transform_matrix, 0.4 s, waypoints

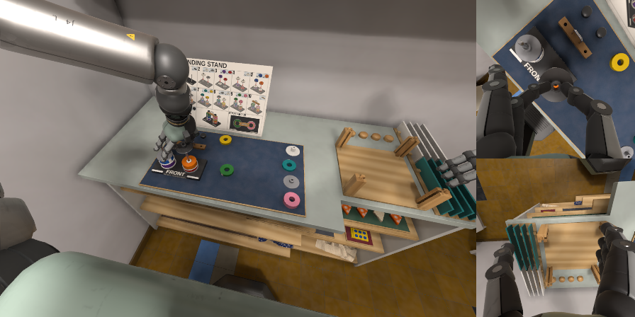R 472 -504 240, 0 0 -100, 0 100 0, 126, tips 0 -75 145, 23 74 147, 0 74 147, -23 74 147. L 515 284 157, 24 24 -94, 71 -70 0, 12, tips 0 17 144, 23 -83 144, 0 -14 146, -23 -79 145. Base. Head 12 50. Camera 130 14 596, 63 13 -77, 20 -98 0
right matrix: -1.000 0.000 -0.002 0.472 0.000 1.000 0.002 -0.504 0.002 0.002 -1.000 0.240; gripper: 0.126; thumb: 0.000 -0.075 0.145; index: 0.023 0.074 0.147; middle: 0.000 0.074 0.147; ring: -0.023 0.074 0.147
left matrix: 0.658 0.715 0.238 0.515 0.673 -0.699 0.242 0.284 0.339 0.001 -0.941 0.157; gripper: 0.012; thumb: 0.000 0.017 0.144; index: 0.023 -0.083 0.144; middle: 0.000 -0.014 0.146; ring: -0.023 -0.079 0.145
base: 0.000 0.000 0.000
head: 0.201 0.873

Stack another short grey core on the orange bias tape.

right matrix: -1.000 -0.001 -0.001 0.472 -0.001 1.000 0.001 -0.505 0.001 0.001 -1.000 0.240
left matrix: 0.657 0.715 0.238 0.515 0.673 -0.699 0.243 0.283 0.340 0.000 -0.941 0.138; gripper: 0.000; thumb: 0.000 0.007 0.141; index: 0.023 -0.088 0.140; middle: 0.000 0.002 0.140
head: 0.199 0.873
